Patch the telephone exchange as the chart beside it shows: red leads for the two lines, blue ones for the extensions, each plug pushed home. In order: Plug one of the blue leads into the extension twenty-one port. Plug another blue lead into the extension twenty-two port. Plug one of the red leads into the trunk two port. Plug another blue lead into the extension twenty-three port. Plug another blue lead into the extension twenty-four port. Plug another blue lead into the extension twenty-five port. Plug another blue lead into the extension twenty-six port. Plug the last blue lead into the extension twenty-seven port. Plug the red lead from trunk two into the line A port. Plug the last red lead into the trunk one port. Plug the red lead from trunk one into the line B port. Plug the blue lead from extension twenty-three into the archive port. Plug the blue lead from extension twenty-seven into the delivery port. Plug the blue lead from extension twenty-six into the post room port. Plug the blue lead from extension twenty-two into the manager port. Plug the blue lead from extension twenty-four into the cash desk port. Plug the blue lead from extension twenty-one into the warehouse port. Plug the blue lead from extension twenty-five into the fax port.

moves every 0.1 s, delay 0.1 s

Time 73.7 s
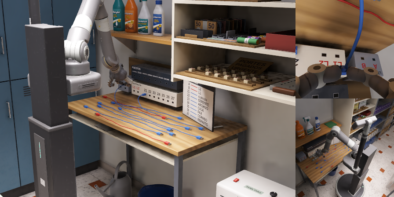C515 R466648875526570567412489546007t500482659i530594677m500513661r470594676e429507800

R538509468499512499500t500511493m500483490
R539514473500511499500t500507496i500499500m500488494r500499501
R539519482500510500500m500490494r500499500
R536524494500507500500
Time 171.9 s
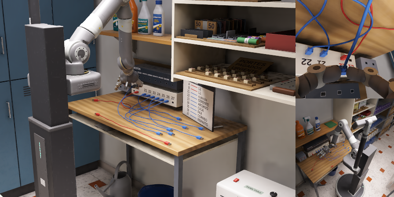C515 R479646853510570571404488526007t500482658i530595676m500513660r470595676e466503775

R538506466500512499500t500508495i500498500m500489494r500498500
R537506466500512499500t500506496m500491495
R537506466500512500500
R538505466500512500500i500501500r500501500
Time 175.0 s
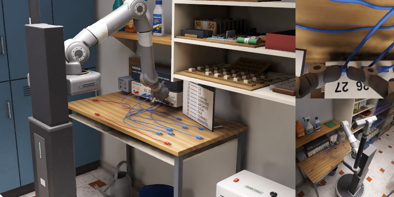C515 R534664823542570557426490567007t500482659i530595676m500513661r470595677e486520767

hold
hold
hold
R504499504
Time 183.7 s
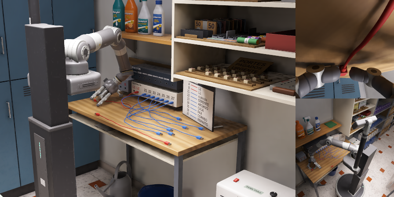C515 R418677885429570495492486401012t500481658i530624658m500517660r470624657e451561818

Rt500504500m500495500
Rt500501499m500497499r500499501
Rt500504497i500497502m500492495r500494505
Rt500508494i500493506m500486491r500493506
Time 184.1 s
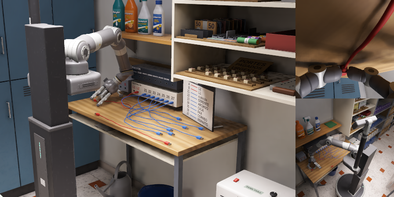C515 R418677885429570496492486401007t500483659i530624658m500513661r470624657e451561818

Rt500509495i500491508m500486492r500492506
Rt500506497i500492506m500491496r500492506
Rt500507496i500492506m500490495r500492506
Rt500508495i500492505m500488494r500492505
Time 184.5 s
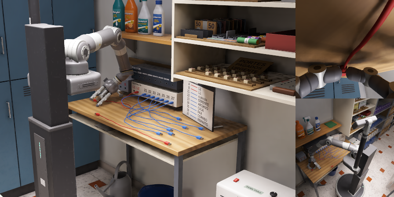C515 R418677885429570495492485401006t500483658i530616665m500512660r470615665e451561818

Rt500509494i500492505m500486492r500492505
R500499501t500511493i500494504m500484490r500492505
R501490500501503500500t500512492i500492505m500482489r500492505e505486496
R502480498501508500500i500492505r500492505e509472493
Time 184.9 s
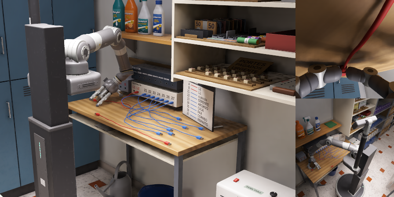C515 R418676885429570495492485401006t500483658i530613667m500512660r470606670e451561818

R505476494499518501500t500513492i500492505r500492504e514459486
R508478491498527502500t500510495i500492505m500486493r500494503
R509479490496533502500t500509495i500493504m500488494r500496502
R510480489493535502500t500510494i500496502m500486493r500497501
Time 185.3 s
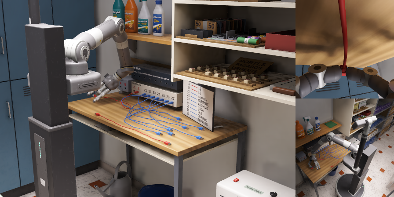C515 R421666883430569517461482409005t500483659i530601674m500512660r470596676e458539809

R510480489490535502500t500511493i500499500m500484491
R511481490488534503500t500512492i500499500m500482489
R511481491488533505500t500513492i500499500
R510482492488533506500i500497501
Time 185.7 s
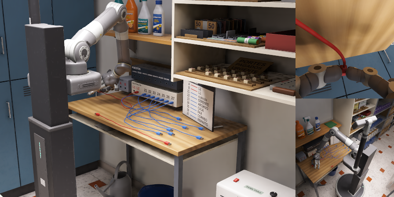C515 R425659880441571538425470440005t500483659i530599675m500512660r470594677e459525801

R510482492489533508500i500497501
R510482492492533510500
R511485493496529511500e517488476
R510488494499525511500e519495479
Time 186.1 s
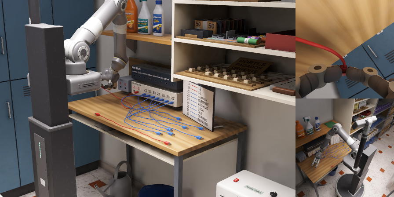C515 R430651876456572554412454490005t500483659i530595676m500512660r470594677e461514792

R509489496501522511500
R509489497504522513500
R511489498507522514500
R515490498510523516500
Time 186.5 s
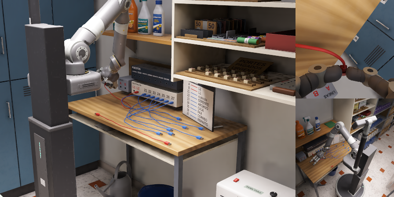C515 R435645875467563570426436523005t500484659i530595676m500512660r470594677e468512784

R517490498514524519500
R519490499518524520500
R520491500520522521500
R521491502522520521500e545561487
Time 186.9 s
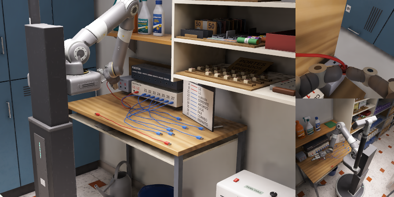C515 R443640874482539590458414529005t500484659i530595676m500512660r470594677e484526779

R524491504525519522500e533564497
R528492509525516520500e522562502
R534497518522512516500e518559499
R538500524517507511500
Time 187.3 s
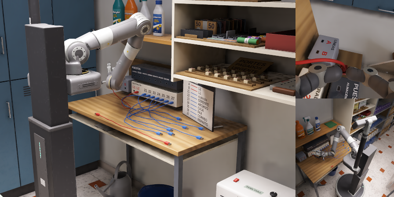C515 R453636877499508600489401508005t500484659i530595676m500512660r470594677e493544778

R536504525510503506500
R530506523
R521505519
R513503512
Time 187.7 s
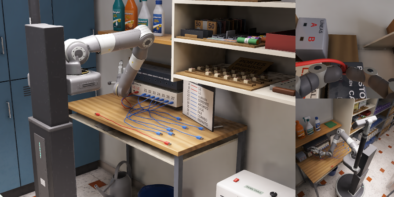C515 R469637889505492600500400492005t500484659i530595676m500512660r470594677e496558778

R506501505
Rt500510493i500499500m500486492
Rt500507495i500498501m500491496r500499500
R499500500500501500500m500492496
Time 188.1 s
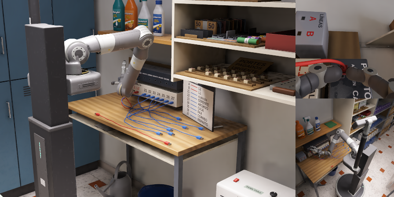C515 R472637891505492600500400492005t500484659i530595676m500512660r470594677e496558778

Ri500500501r500501500
Rt500506496i500501500
hold
R500500500500501500500
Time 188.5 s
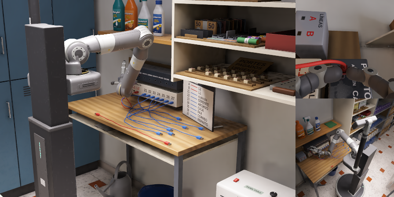C515 R472637891506492600500400492005t500484658i530594677m500512661r470594676e496559778

R501500500499502500500
R501500500499503500500
R501499501500503500500
R501500501500503500500
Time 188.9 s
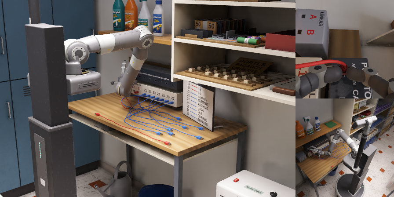C515 R472637891509493599500400493005t500484658i530594677m500512661r470595677e496559778

R501499501500503500500
R501499501500503500500
R502500501500503500500
R502500502
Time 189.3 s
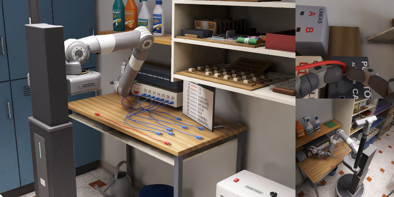C515 R473637891514493599499400493005t500484658i530594677m500512661r470595677e496560779

R503500503
R504499503
R505500504
Rm500490495
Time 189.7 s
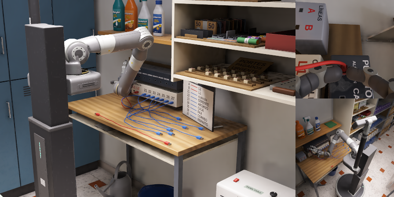C515 R474637893514493599500400493005t500484658i530594677m500512661r470595677e495560779

Rt500507495m500488493
Rt500509495m500486492
Rt500510494m500484491
R502499502t500511493m500482489
